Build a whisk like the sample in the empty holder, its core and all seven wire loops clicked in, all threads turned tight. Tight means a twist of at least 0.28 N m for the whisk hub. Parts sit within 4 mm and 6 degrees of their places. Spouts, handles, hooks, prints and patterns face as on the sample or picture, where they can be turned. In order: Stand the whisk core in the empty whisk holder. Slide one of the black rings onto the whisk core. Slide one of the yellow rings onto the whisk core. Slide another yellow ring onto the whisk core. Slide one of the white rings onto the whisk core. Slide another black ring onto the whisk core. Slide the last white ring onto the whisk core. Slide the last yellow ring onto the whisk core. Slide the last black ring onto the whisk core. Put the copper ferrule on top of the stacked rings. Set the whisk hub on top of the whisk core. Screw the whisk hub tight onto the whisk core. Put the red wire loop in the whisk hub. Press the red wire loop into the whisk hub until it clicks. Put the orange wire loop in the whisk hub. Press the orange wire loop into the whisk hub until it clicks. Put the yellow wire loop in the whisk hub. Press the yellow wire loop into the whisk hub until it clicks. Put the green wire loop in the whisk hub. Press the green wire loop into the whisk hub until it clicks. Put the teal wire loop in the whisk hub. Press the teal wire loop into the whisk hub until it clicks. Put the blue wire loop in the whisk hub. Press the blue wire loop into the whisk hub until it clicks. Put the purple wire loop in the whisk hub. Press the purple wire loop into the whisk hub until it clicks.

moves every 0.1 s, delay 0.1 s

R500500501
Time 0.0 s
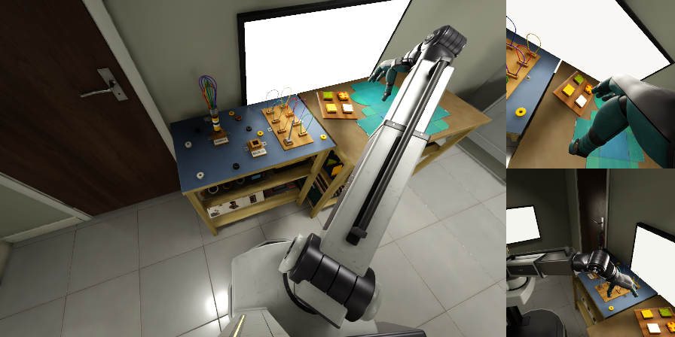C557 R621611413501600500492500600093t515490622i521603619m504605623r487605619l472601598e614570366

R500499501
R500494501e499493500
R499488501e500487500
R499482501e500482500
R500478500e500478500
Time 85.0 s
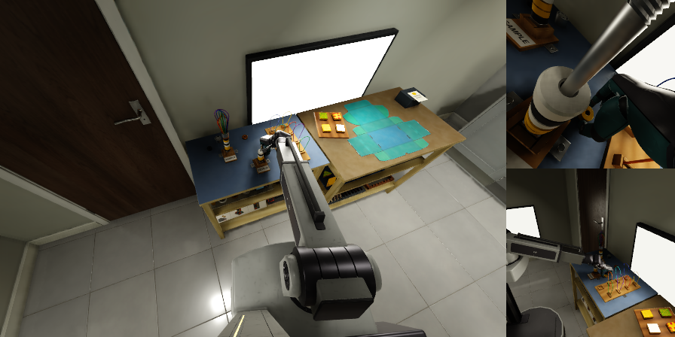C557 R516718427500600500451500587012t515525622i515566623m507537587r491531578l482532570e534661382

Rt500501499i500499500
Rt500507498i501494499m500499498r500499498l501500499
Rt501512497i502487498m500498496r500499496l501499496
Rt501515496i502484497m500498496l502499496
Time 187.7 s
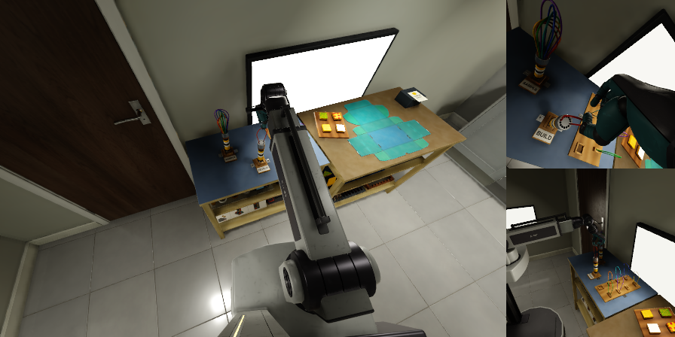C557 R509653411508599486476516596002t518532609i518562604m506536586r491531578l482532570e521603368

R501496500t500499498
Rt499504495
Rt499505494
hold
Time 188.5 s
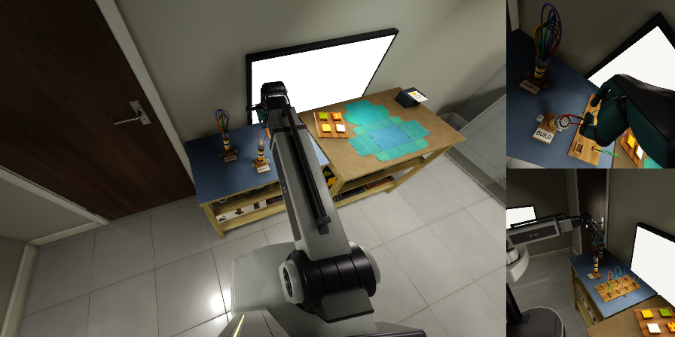C557 R509652411508599486476515596001t517533604i518562604m506536586r491531578l482532570e521602368

R500501500
R500503500
R501505501
R501507501
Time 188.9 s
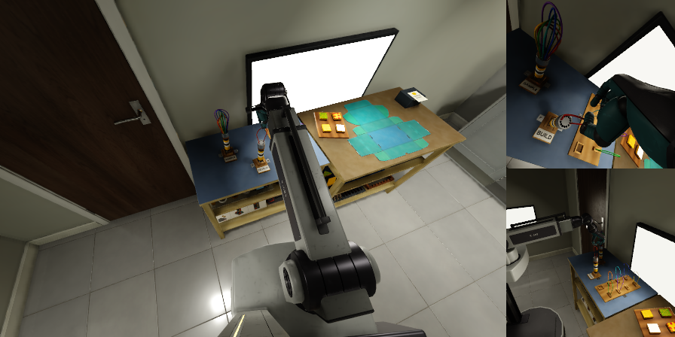C557 R509653411508599486476515596000t517534604i518562604m506536586r491531578l482532570e521603368

R501508501
R501508501
R501510501
R501512501
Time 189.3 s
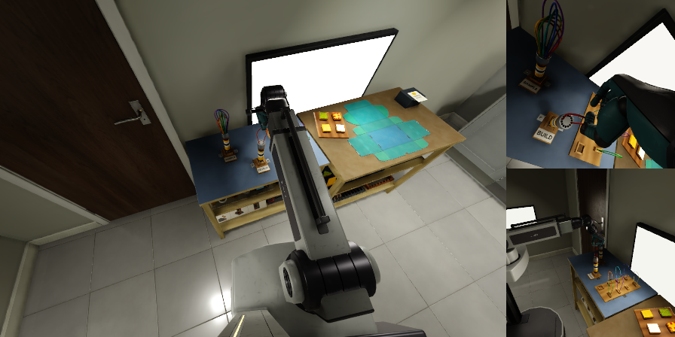C557 R509655411508599486476515596000t517536601i518562604m506536586r491531578l482532570e521605368

R501513502t501498503
R501513503t501497505
hold
Rt501496508
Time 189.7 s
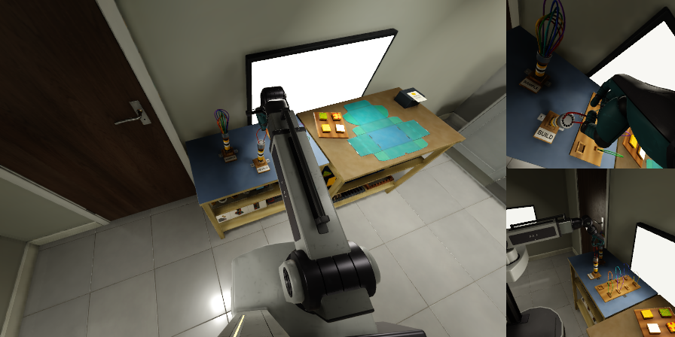C556 R509656411508599486476515596000t517536598i518562604m506536586r491531578l482532570e520606370

Rt501496509
hold
R500509502t501495510
R500506502501500499500
R501504502t501494509
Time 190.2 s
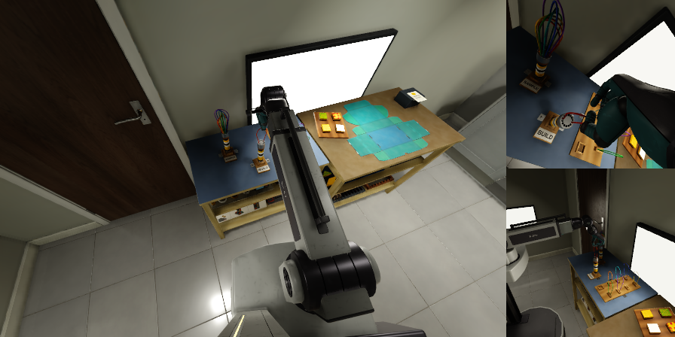C556 R509655412508599486476515596000t517535602i518562604m506536586r491531578l482532570e520605370

R501502501t501494509
R501499500t501494508
R501497499
R501495499
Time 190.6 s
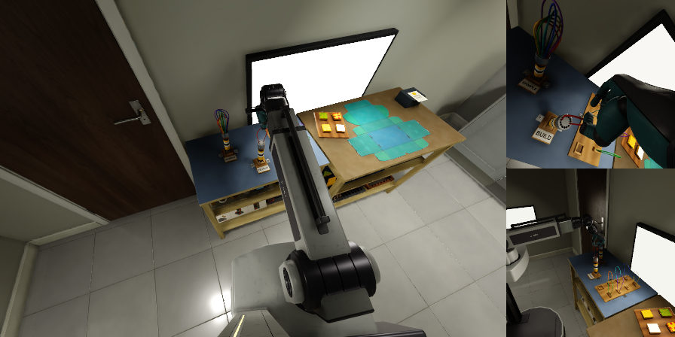C557 R509654411509599487476515596000t518534608i518562604m506536586r491531578l482532570e520603369

R501494499t500495502
R501496500t500498499
Rt499503495
Rt499504494
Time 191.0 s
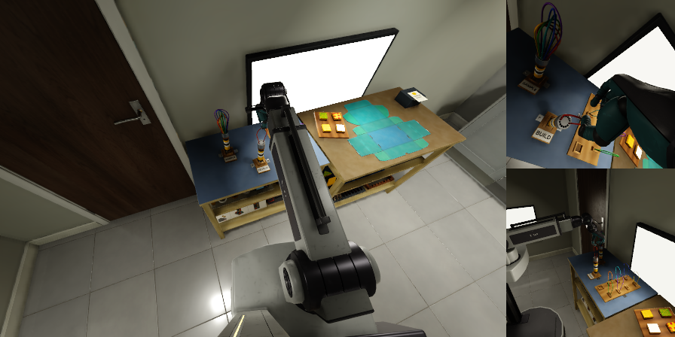C557 R509652411509599487476515596004t518530609i518562604m506536586r491531578l482532570e520602368

hold
Rt500502498
R501502501
R501503501499500501500
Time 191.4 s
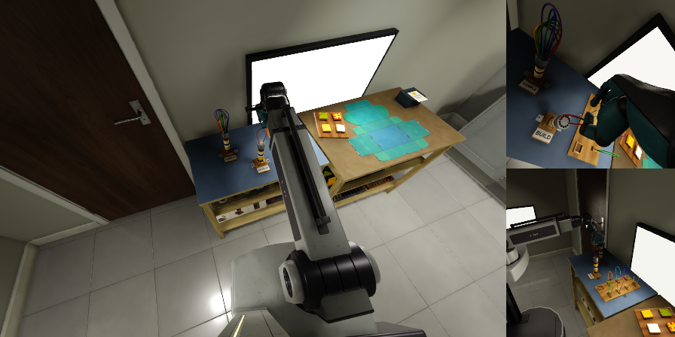C557 R509652411509599487476515596000t517534604i518562604m506536586r491531578l482532570e520602368

hold
R501501500
R501503500
R501505501
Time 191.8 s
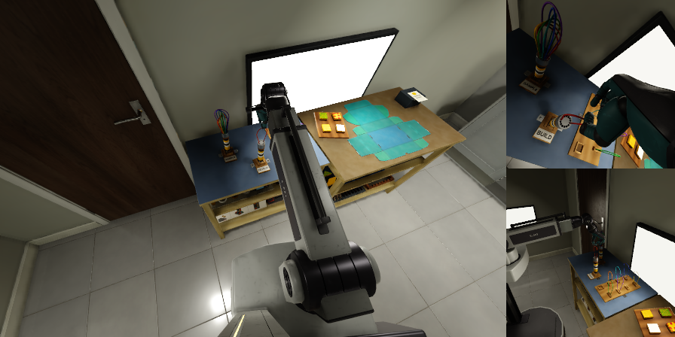C557 R509653411508599486476515596000t517534604i518562604m506536586r491531578l482532570e521603368

R501506501
R501507501
R501508501
R501510501
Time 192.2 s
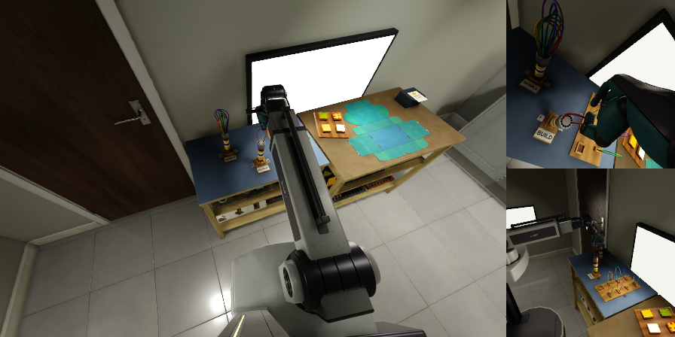C557 R509655411508599486476515596000t517534601i518562604m506536586r491531578l482532570e521605368

R501512501t501500501
R501514502t501499503
R500513503
Rt501498507
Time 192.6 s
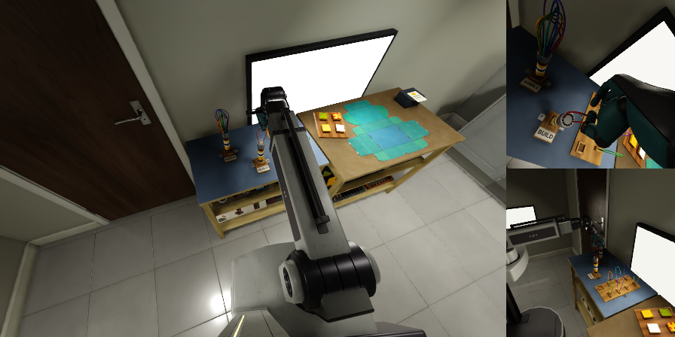C556 R509656411508599486476515596000t517536598i518562604m506536586r491531578l482532570e520606369

R500512504t501497508
Rt502497509
Rt502496509
R500510503t502496510
R500507503t502495510
R500504503
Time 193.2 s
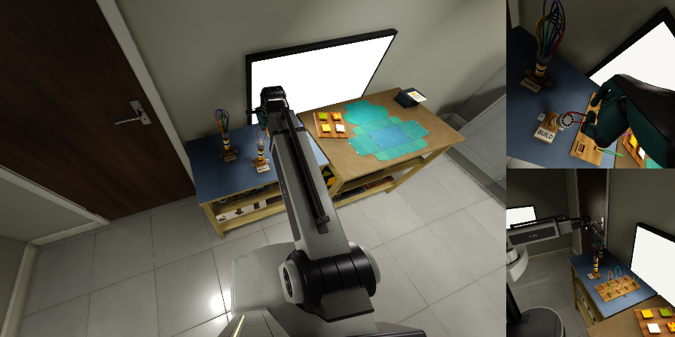C556 R509655412508599486476515596000t517535602i518562604m506536586r491531578l482532570e520605370

R501502502t502495509
R501500501t502495507
R501498500
R501496499t501497503
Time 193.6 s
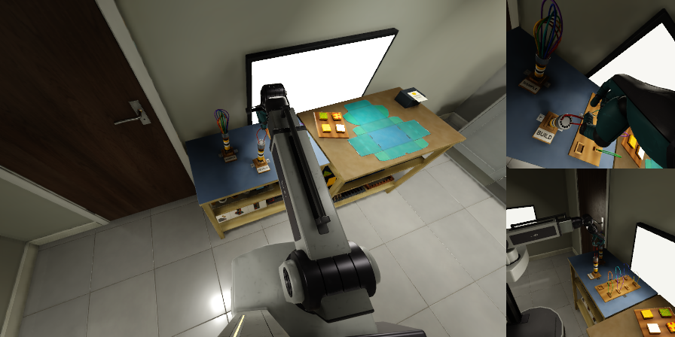C557 R509654412508599486476516596001t518533607i518562604m506536586r491531578l482532570e520603369

R501494499
Rt500501498
Rt499503495
R501500501
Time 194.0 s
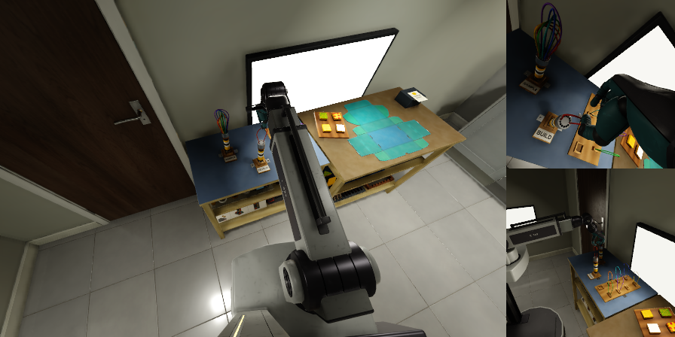C557 R509652411508599486476515596002t519532607i518562604m506536586r491531578l482532570e521602368

Rt499502497
R501499501t500499498i500502500
R506492503501500500500t500494500i499506501
R514487507502501501500t500491501i499508501
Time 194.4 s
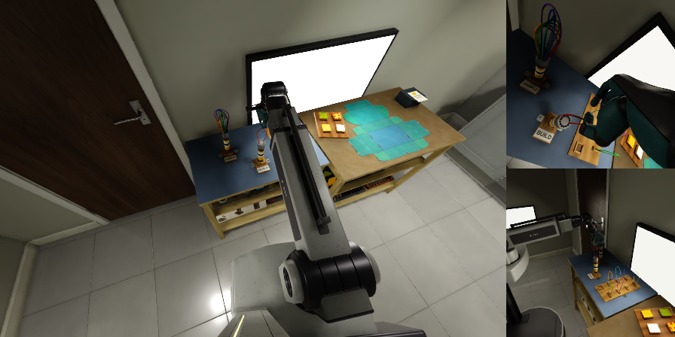C557 R510650411508599487476515596003t518532604i518564605m506537587r491531578l482532570e521601368

R528496514503501502500
R540511520504501502500t499497499
R543526522505502503500
R542536521505502503500
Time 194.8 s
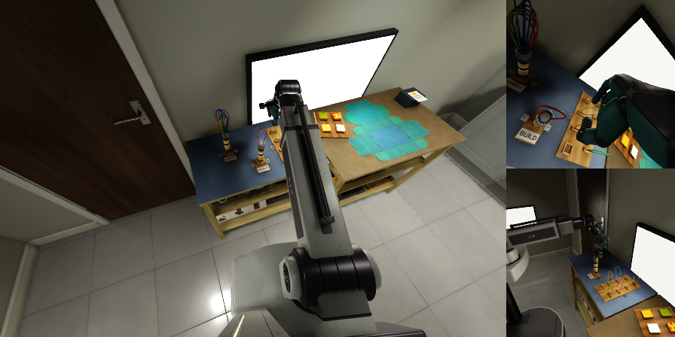C557 R527656420503600493478507597013t517525604i517570605m506537587r491531578l482532570e535605372

R538543519505502502500
R534547517504502501500
R530549515503501501500
R525547512503501501500
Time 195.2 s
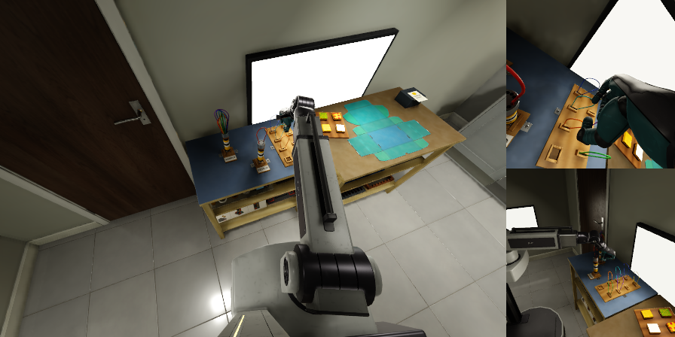C557 R541676427500600498479502598013t517525604i517570605m506537587r491531578l482532570e548623377

R516538508
R508526504502500500500
R504513502
hold
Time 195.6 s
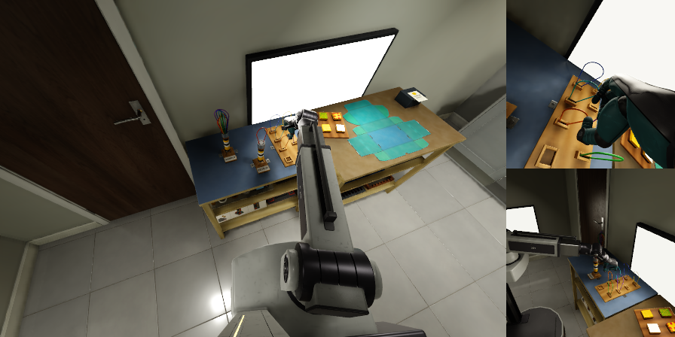C557 R544686429500600500479500598013t517525604i517570605m506537587r491531578l482532570e552633378

hold
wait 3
R499501501
hold
R500500500
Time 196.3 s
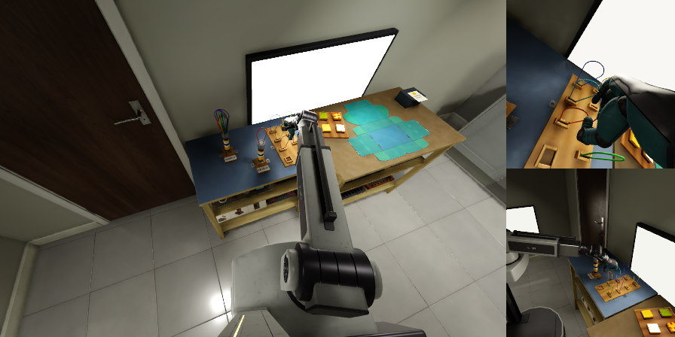C557 R544686429500600500479500598013t517525604i517570605m506537587r491531578l482532570e551633378

hold
hold
R499506504t500501500i500498500
R497512506t501505500i501495499
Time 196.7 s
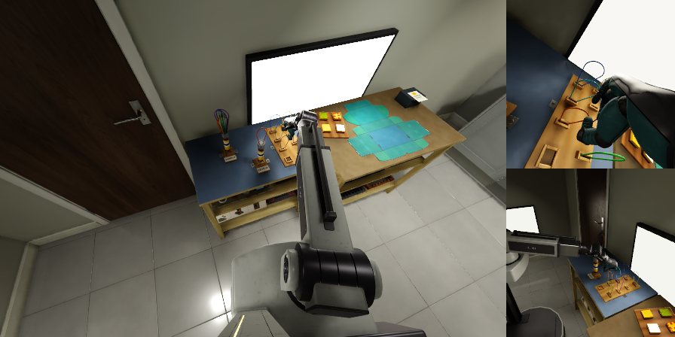C557 R544686429500600500479500598013t517525604i517570605m506537587r491531578l482532570e551634378

R498513504
R499512501499501500500t500504500i500495499
R500510501i500496499
R501507501t500502500i501496500
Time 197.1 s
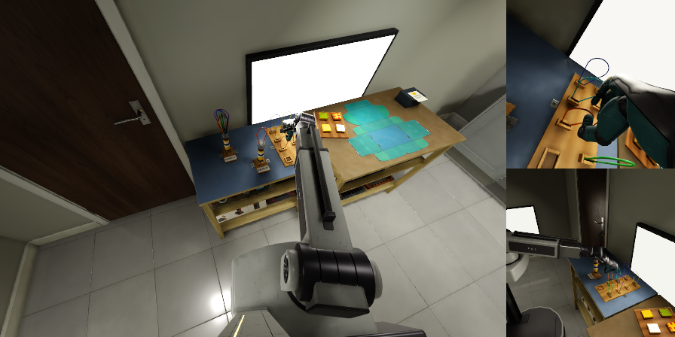C557 R543692430500600500480501598004t517531604i518564604m506537587r491531578l482532570e551638379

R501503500t500502500i500496500
R501501499t500503500i500496499
R501500498t500503500i500495499
R501500498t500504500i501495499
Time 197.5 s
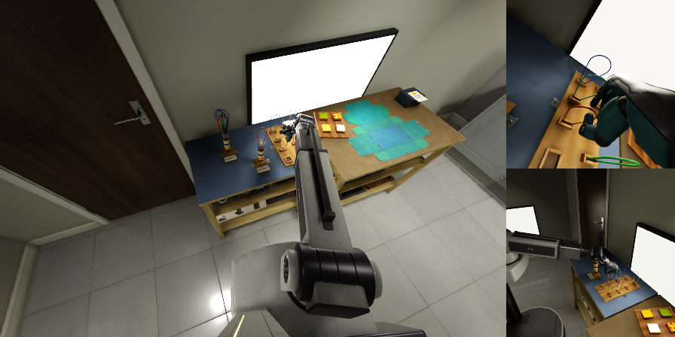C557 R543693429500600500480500598000t517534604i519558604m506537587r491531578l482532570e551639379

Ri501496499
Rt500503500i501496499
Rt500503500
Rt500504500
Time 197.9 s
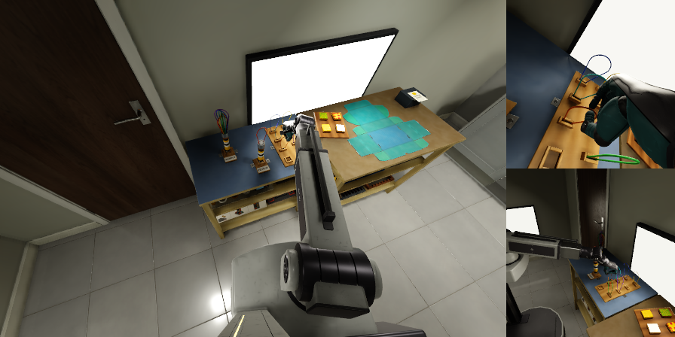C557 R543693429500600500480500598000t517537604i520554603m506537587r491531578l482532570e551639379

Rt500500499r500500499
Rt501500498i500498498m500498497r500499496l501500498
Rt500501498i500497498m500498496l501499497
Rt500502499m500498496r500499496l501499496
